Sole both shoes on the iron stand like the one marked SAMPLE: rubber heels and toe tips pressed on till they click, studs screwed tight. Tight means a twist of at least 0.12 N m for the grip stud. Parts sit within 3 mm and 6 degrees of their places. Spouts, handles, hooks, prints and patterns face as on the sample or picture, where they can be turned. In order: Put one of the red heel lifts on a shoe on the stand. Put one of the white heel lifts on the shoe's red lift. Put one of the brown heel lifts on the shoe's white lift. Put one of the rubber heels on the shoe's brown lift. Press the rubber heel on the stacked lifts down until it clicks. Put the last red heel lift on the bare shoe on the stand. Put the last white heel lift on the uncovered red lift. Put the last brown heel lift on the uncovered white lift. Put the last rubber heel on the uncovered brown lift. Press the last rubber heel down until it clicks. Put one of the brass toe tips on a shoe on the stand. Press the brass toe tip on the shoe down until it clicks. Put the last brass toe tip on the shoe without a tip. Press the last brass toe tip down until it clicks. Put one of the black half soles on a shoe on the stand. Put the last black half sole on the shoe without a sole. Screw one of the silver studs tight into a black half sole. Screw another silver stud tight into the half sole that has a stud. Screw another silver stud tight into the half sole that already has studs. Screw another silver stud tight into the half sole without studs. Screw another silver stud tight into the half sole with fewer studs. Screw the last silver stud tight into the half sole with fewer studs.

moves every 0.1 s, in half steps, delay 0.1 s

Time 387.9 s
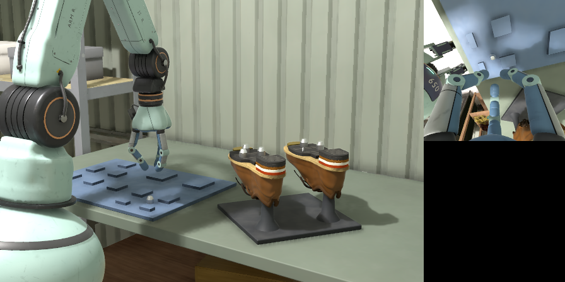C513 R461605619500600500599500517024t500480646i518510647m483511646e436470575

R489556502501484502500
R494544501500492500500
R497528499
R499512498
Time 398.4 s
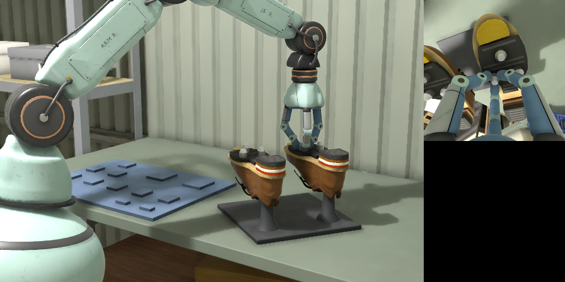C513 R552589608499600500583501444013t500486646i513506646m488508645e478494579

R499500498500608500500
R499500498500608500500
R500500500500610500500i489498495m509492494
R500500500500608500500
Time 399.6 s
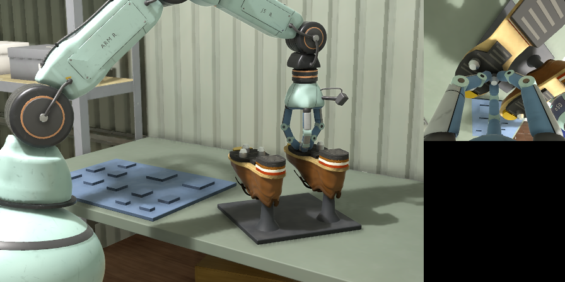C513 R552589608499600500414500449013t500486646i512507646m487507646e478494578

hold
R498500501500494500500t500505497i493498497m508495495
R498498501500486500500t500502499i497499499m503498499
R498498501500470500500t500499500i501501500m499501500
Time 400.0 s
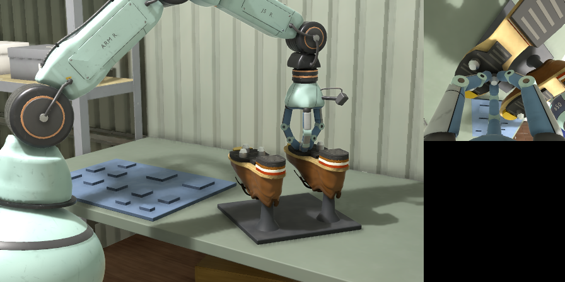C513 R552589608499600500415499448013t500486646i512507646m487507645e478494579

R499498503500450500500t500497500i503502500m497502500
R498498501501422502500t500497500i503502500m497502500
R500498500501400502500
R502498499500392500500m500499500
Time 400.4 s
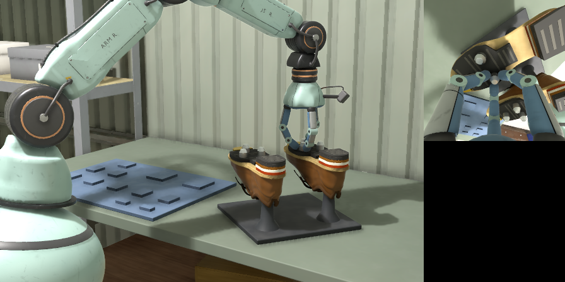C513 R552588609499600500440499420019t500483646i515509646m484508646e478494579

R500498500500390500500t500498500i501501500m500500501
R498498501500392500500i501501500
R500498500500392500500i501501500m499501500
R500498500500390500500m499501500
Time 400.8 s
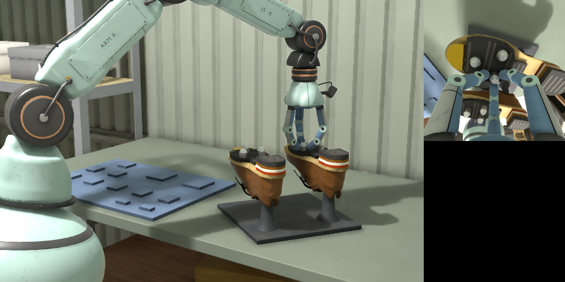C513 R552588609499600500518500402022t500481647i516510646m483509646e477494579

R500500500501392502500i501500500
R499500498501390502500
R499500498500390500500
R500500500500390500500
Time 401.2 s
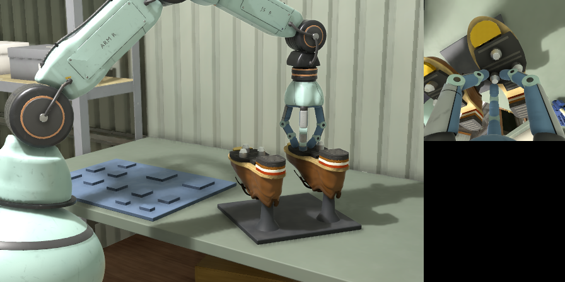C513 R552588608499600500585501447024t500480647i517510646m483509646e477494578

R500500500498390501500
R500500500500392500500
R500500500500392500500
R501500497500392500500
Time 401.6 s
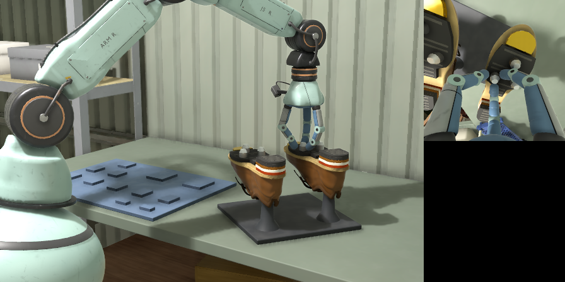C513 R552588608499600500596501528024t500480647i517510646m483510646e477494578

R500500500498392501500
R500500500498392501500
R500500500500390500500
R502500499501392502500
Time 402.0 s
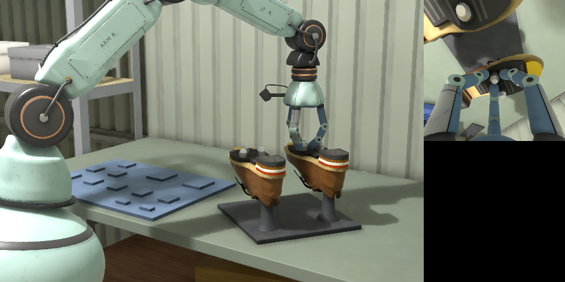C513 R552588608499600500544500590024t500480647i517510646m483510646e477494578

R500500500500392500500
R501502502500392500500
R501502502500390500500
R500502500500390500500
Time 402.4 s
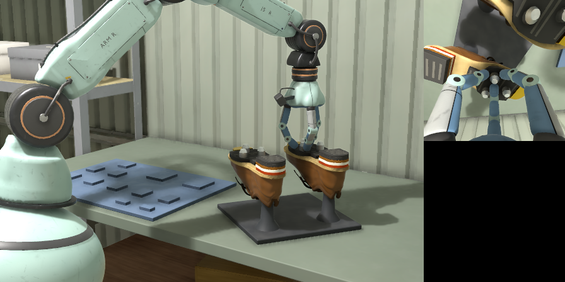C513 R552588608499600500464499593024t500480647i517510646m483510646e477494578

R500500500500390500500
R500500500500392500500
R500502500500394500500
R500502500500408500500
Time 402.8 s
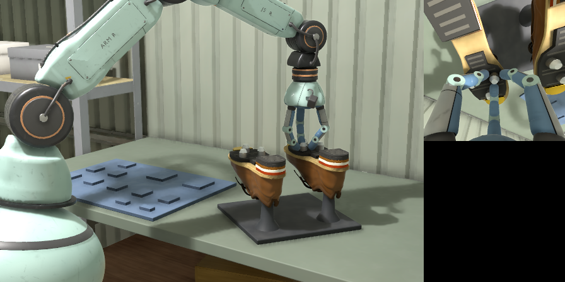C513 R552588608499600500407499536024t500480647i517510646m483510646e478494578

R500500500500426500500
R500500500500456500500
hold
hold
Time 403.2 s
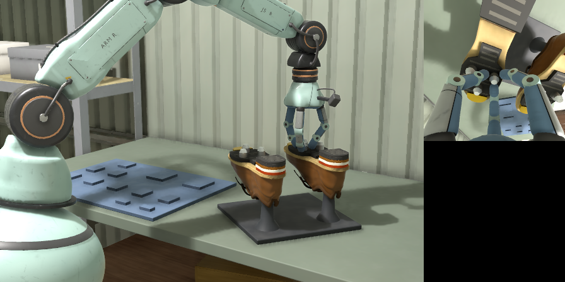C513 R552588608499600500402499482024t500480647i517510646m483510646e478494578

R500500500500506500500t500505500i496498500m504498500
R500500500500510500500
R500500500500510500500t500505500i496498500m504498500
R500500500500514500500i496497500m504498500
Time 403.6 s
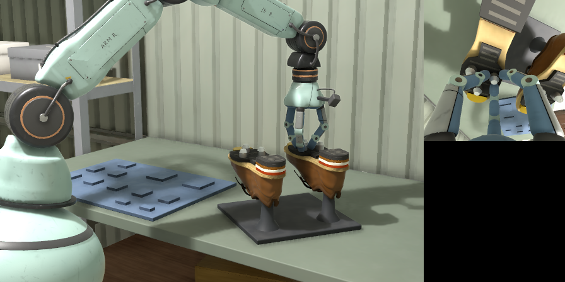C513 R552588608499600500401499485018t500483647i515509647m485508647e478494578

R500500500500530500500t500499500i496497500m501500500
R500500500500550500500t500503499i497499499m503498499
R500502500500576500500t500508496i491496495m509494495
R500502500500596500500t500513494i486493491m514491491
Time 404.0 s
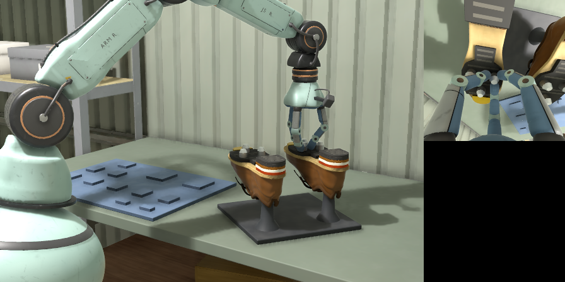C513 R552588608499600500400499509016t500484647i513507647m486508647e478494578

R500500500500604500500t500514493i484492490m516490490
R500500500500608500500t500513494
R500498500500610500500m515489491
R500498500500608500500
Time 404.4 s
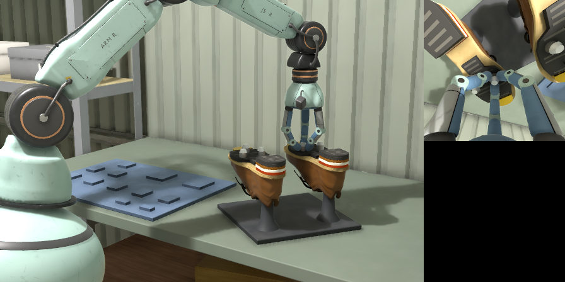C513 R552589608499600501435499576012t500486646i512506646m488508646e478494578

R500498500500608500500
R500498500500608500500
R500498500500608500500
R500498500500608500500
